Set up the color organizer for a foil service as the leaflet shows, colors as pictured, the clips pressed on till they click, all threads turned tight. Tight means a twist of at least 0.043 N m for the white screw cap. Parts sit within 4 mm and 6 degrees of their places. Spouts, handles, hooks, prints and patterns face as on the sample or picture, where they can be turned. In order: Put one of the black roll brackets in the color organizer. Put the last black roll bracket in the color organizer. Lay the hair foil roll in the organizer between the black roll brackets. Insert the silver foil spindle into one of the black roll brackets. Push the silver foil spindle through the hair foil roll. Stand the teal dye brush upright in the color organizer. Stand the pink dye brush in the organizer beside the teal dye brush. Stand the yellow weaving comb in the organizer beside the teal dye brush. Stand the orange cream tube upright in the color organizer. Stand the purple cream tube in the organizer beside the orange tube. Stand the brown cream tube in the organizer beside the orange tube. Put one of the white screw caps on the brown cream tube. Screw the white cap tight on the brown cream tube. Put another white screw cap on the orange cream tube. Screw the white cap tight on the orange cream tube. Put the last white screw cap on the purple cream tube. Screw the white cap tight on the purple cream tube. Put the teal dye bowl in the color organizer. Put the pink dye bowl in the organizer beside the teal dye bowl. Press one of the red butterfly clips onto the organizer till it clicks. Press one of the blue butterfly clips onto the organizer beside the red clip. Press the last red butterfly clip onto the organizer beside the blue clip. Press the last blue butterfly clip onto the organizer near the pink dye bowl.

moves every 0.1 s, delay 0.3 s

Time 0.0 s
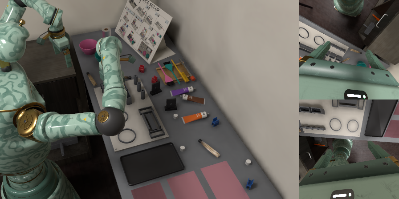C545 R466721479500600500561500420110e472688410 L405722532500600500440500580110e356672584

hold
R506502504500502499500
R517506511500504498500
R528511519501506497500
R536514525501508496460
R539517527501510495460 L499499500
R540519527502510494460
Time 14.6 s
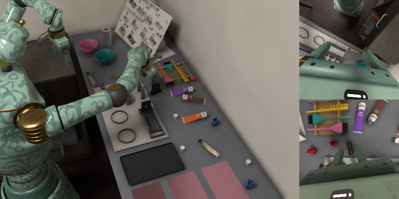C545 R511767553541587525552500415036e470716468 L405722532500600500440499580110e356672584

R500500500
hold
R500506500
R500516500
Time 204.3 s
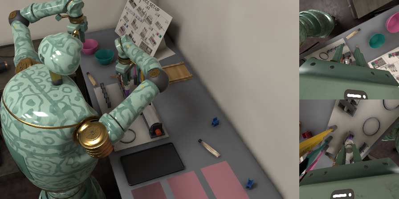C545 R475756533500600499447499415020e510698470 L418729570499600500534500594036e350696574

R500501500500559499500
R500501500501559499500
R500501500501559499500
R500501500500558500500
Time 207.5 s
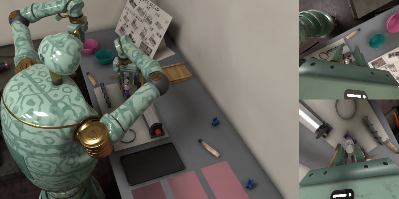C545 R475756533500600499400500509031e511703470 L418729570499600500534500594036e350696574

R500499500500443500500
R499498500500443500500
R499499499500443500500
R500500499500443500500
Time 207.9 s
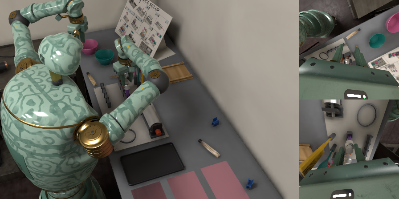C545 R475756533500600499426500433031e510700470 L418729570499600500534500594036e350697574

R500500499500455501500
R500500500500477500500
R500499500500493500500
hold
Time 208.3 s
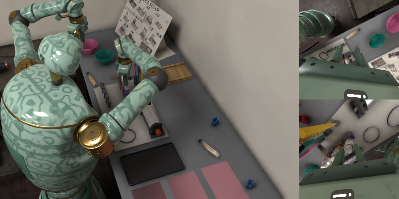C545 R475756533500600499497499400031e509696470 L418729570499600500534500594036e350696574

hold
hold
R500499499500501500486
hold
hold
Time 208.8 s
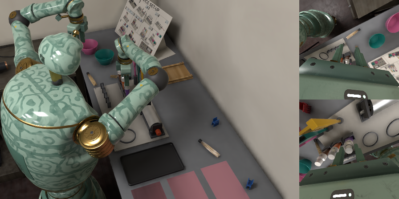C545 R475756533500600499509499400031e509696469 L418729570499600500534500594036e350696574

hold
R499500500500503500496
R499501500500508500500
R500501499500521500500
R500501499500539500500e503508500
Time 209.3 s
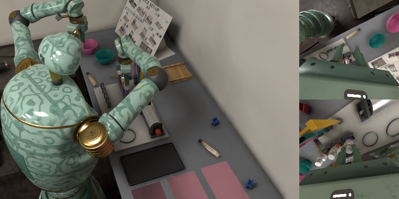C545 R475756533500600499508499400020e509696469 L418729570499600500534500594036e350696574

R500501500500551500500
R500501500500555500500
R500501500500556500500
R500501499500556499500
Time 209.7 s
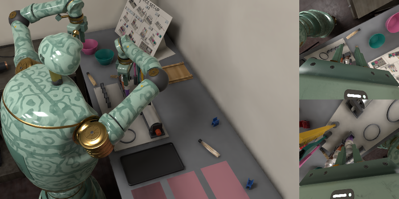C545 R475756533500600499469499405020e510697470 L418729570499600500534500594036e350696574

R500501500500556499500
R500501500500556499500
R500501500501556499500e502512501
R500501500501555499500
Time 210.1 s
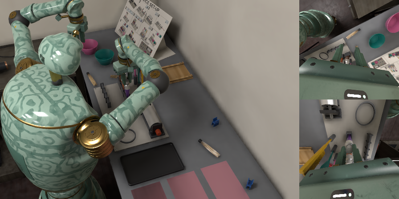C545 R475756533500600499410499456020e510700470 L418729570499600500534500594036e350697574

R500501500500556500500
R500500500500556500500
R500500500500556499500
R500500499500556499500
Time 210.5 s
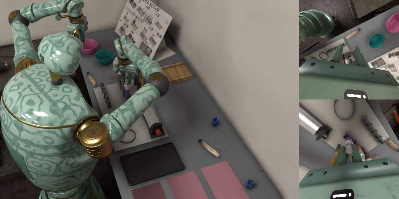C545 R474756533500600500406500533020e511704470 L418728570499600500534500594036e350696574

R501500499500556499500
R500500500500555500500e500513502
R500500500500556500500
R500500500500555499500
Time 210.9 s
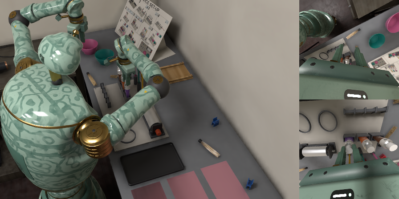C545 R474756533500600500459500591020e511707471 L418729570499600500534500594036e350696574

R500500499500555499500
R500500499501556500500
R500500499501543500511
R500500500500523500500
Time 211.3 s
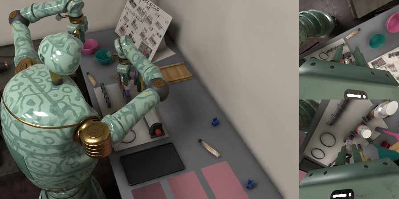C545 R475757533500600499536501593020e511712471 L418729570499600500534500594036e350696574

hold
hold
R500500499500487500500
R500500499500465500500
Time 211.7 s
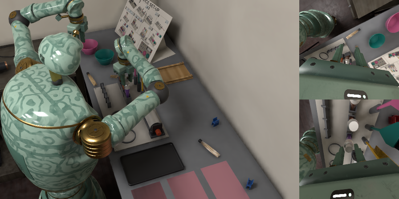C545 R475757533500600499577500564031e511715472 L418729570499600500534500594036e350696574

R500499499500449500500e501492499
R499499499500444500500
R500499500500443500500
R500499500500443500500
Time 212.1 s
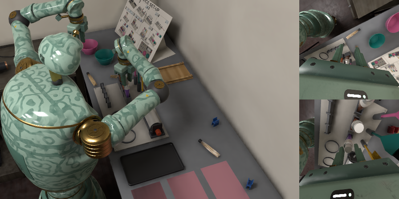C545 R475757533500600499553500585031e511714471 L418729570499600500534500594036e350696574

R500499500500443500500
R499500499500442500500
R500499499500443500500
R500499500500443500500
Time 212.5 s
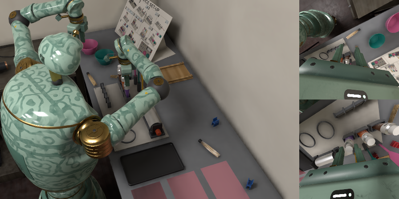C545 R475757533500600500475501597031e511709471 L418729570499600500534500594036e350696574

R500499500500443500500
R499500500500443500500e499495500
R499499499500443501500
R500499499500444501500
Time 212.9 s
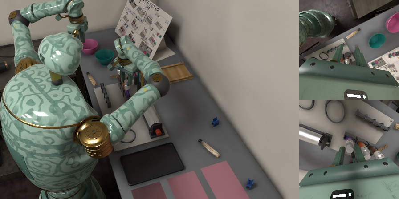C545 R475757533500600500412500547031e511704470 L418729570499600500534500594036e350696574

R501499499500443500500
R500500500500443500500
R499500500500443500500
R499499500500444500500
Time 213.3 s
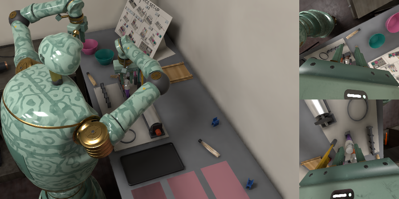C545 R475757533500600500405500468031e511701470 L418729570499600500534500594036e350696574

R500499499500443500500
R500499499500442500500
R500500499500455500500
R499499500500477500500
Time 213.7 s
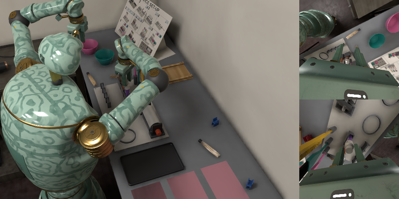C545 R474757533500600499458499409031e510698470 L418729570499600500534500594036e350696574

R500499500500493500500
hold
R500500499500500500486
hold
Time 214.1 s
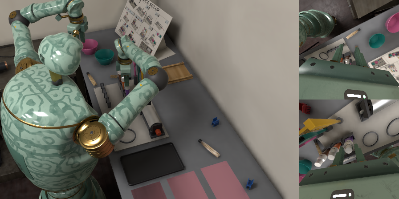C545 R474757533500600499509499400031e509696470 L418729570499600500534500594036e350696574

hold
hold
R500500500500504500500
R500500500500509500496
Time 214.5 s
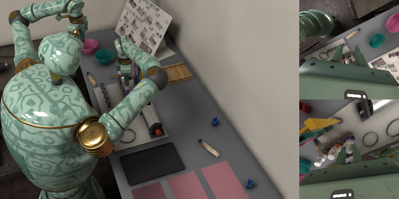C545 R474757533500600499509499400020e509696470 L418729570499600500534500594036e350696574

R500501500500522500500e502506500
R500501499500539500500
R500501499500551500500
R500501499500555500500
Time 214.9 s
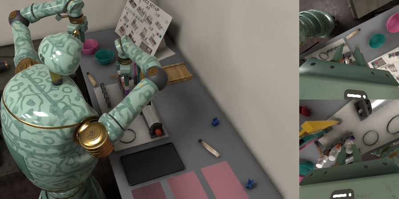C545 R475757533500600499500499400020e509696470 L418729570499600500534500594036e350696574

R500500500500555499500
R500500500500556499500
R499500500500556499500e501510502
R500500499501556499500
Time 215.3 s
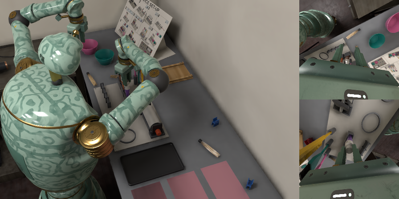C545 R475757533499600499434499424020e510698470 L418729570499600500534500594036e350696574

R500500499501556499500
R500500500500555500500
R500500500500556500500
R500500500500556499500
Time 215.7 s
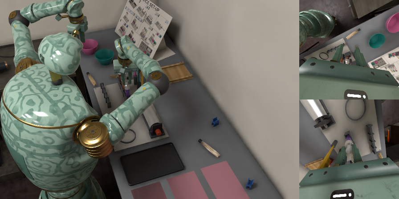C545 R474757533500600500400500494020e511702470 L418729570499600500534500594036e350696574

R500500500500556499500
R500500500500555500500e501512501
R500500499500555500500
R500500499500556499500
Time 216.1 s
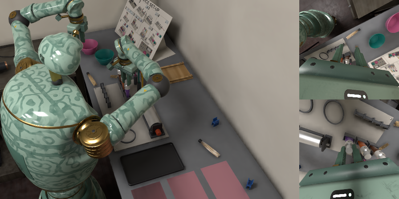C545 R474757533500600499427500568020e511705470 L418729570499600500534500594036e350696574

R500500499500556499500
R500500500500555499500
R500500500500555500500e499514502
R500500500500556500500
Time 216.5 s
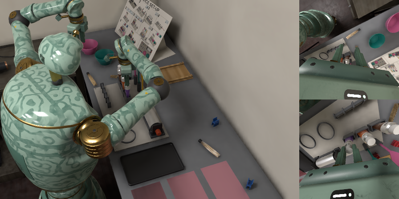C545 R474757533500600499497501600020e511709471 L418729570499600500534500594036e350696574

R500500500501545500500
R500500499500523500500
R500499499500505500500
R500498499500496500500
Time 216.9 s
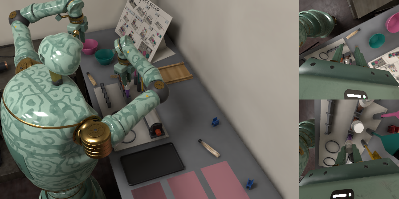C545 R474757533500600499568501573021e511715472 L418729570499600500534500594036e350696574

R500498500500494500500
hold
R500500499
hold
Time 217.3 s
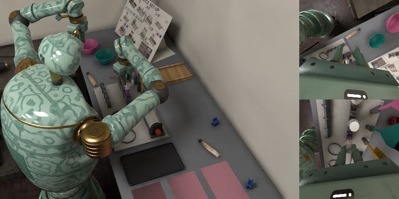C545 R475757533500600499574500568020e511715472 L418729570499600500534500594036e350696574

hold
R499500500
hold
R499499500500500500514
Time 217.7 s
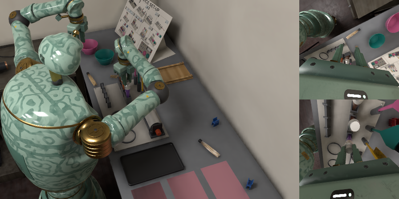C545 R475757533500600499572501569020e511715471 L418729570499600500534500594036e350696574

R500499499
hold
hold
hold
hold
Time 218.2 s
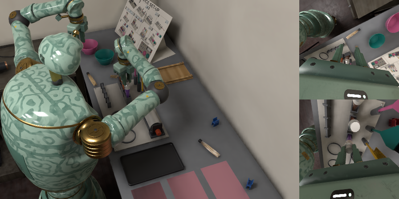C545 R475757533500600499572501569020e511715472 L418729570499600500534500594036e350696574

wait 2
R500494500 L500505507501504499500
R500487500 L501511515501509498500
R499478499 L502517522501513496500
R501473496 L503521526502516495494
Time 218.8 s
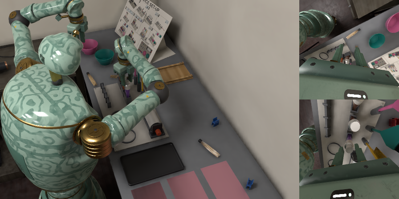C545 R475757533500600499572501569034e511715472 L418729570499600500534500594036e350696574

R507471488 L503523528503517495500
R514472477 L503524528503517496500
R520475467 L504526528504517496500
R524476460 L504528528504517496500
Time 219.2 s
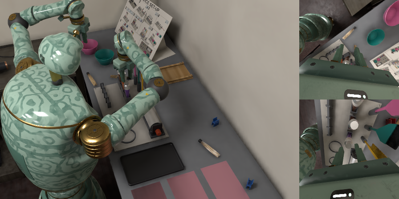C545 R475749533500600499572501569034e511710471 L419735579504600501549497587030e348701574

R526477457 L503529528504517496500
R526478456 L502531528504517495500
R527480455e522492458 L502533529505517495500
R527481454 L503534529506518496500
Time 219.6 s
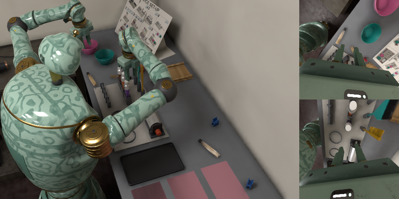C545 R482738521500600500572500569034e519703461 L420746591510599504569490572030e345706574

R528484454 L504533529506517496500
R528486453 L503533528505516496500
R528489453 L502531523505513497500
R528491452 L502526517504510498500e504503502
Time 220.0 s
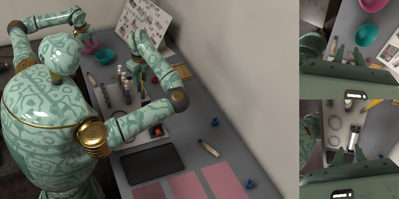C545 R493730503500600500572500569034e529700443 L421760602518598506583482552030e344710574

R529494452 L502515509503506498500e502501501
R529497451 L501505503e500500500
R529500452
R529502452
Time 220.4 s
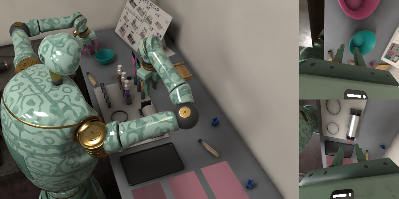C545 R505725484500600500572500569034e534697422 L422773612523597507591476534030e346713575

R529503452
R528505454
R524505460
R519505467
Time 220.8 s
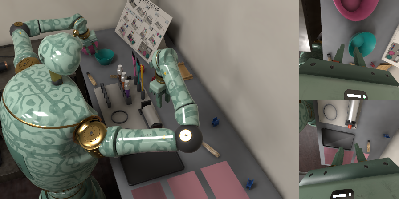C545 R517725464500600500572500569034e533698399 L423774613524597508591475532030e346713575

R511503481
hold
hold
hold
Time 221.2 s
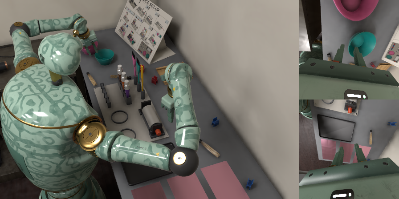C545 R527727448500600500572500569034e528702381 L423774613524597508591475532030e346713575

hold
hold
hold
hold
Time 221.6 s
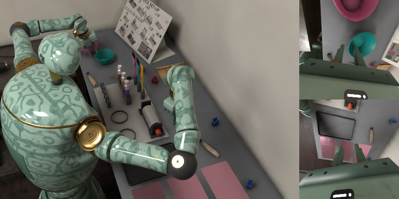C545 R528727446500600500572500569034e527702380 L423774613524597508591475532030e346713575

L500500499
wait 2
L500499500
L501504500
L502513501
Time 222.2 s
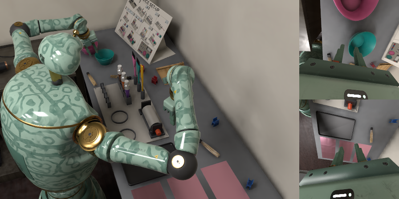C545 R528727446500600500572500569034e527702380 L423774613524597508591475532030e346713575

L503520502
L504522502
L503516501
L502507500500500500500
L500501500
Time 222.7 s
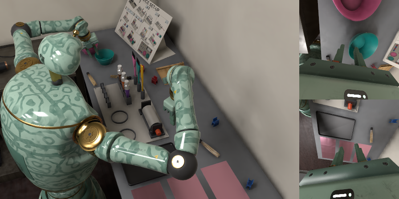C545 R528727446500600500572500569034e527702380 L424779613524597508591475532030e347714576

hold
L499500500500500500470
hold
L500499500
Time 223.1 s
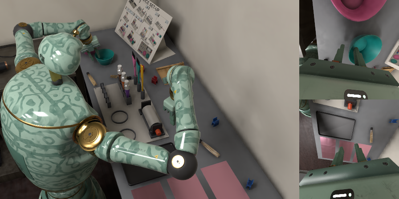C545 R528727446500600500572500569034e527702380 L425783613524597508591475532030e349715577

hold
hold
hold
L498491498500500500506
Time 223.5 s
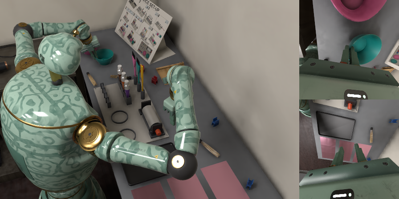C545 R528727446500600500572500569034e527702380 L425783613524597508591475532004e349715577

L497480494500501500500
L501470484500505501500
L507465473500508502500
L512462464500511502500
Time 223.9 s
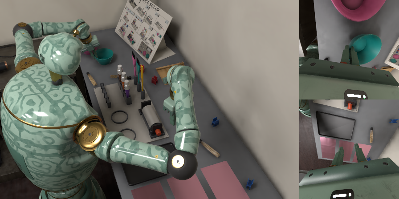C545 R529727446500600500572500569034e527702380 L424781613524597508591475532004e349714577

L514462460500513502500
L515461458500514502500e506485502
L515462458499513502500e509484503
L516461457499513501500e513482502
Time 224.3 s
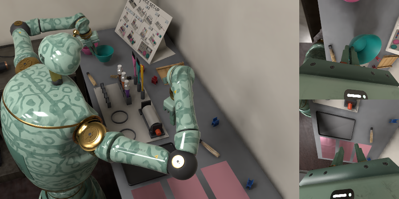C545 R529727446500600500572500569034e527702380 L427767602523597506595477520004e347712576

L515463457499513501500
L516463456499514501500
L516467454499515501500
L518477450499516501500
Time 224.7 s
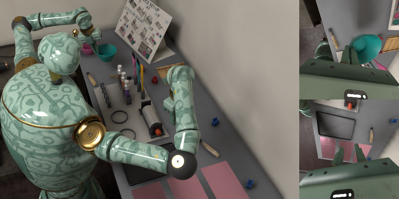C545 R528727446500600500572500569034e527702380 L434751585521598502598479502004e350706576

L519489447499517501500e527482502
L520496445499517501500e531484502
L521498445499517500500
L521499444499518500500
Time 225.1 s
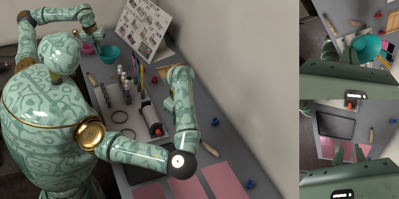C545 R528727446500600500572500569034e527702380 L440740566519598497596481482004e358698578

L520500443499518500500
L520502444498518500500
L520506445498518499500
L519516448498516499500
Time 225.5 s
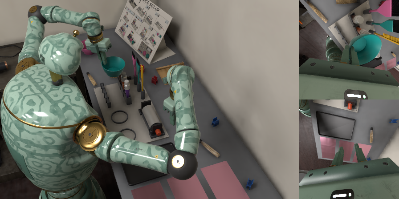C545 R528727446500600500572500569034e527702380 L449739544516598492589482459004e372692578

L518526452498515498500
L517533456498514498500
L515537457498513498500e544514489
L515538458498513499500
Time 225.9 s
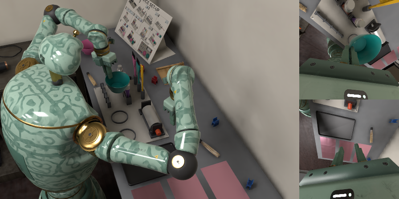C545 R528727446500600500572500569034e527702380 L457744522514598487577481439004e392690576

L515538458498513498500
L516538458498513498500
L515537459499513498500
L513534464499511498500
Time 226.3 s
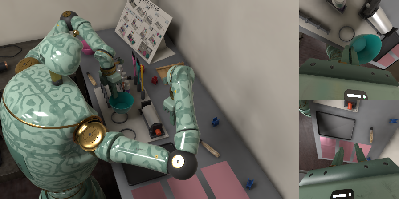C545 R528727446500600500572500569034e527702380 L463759505513598482564479426004e410696572

L509527473499508498500
L505516484499505499500
L502506494499502499500
hold
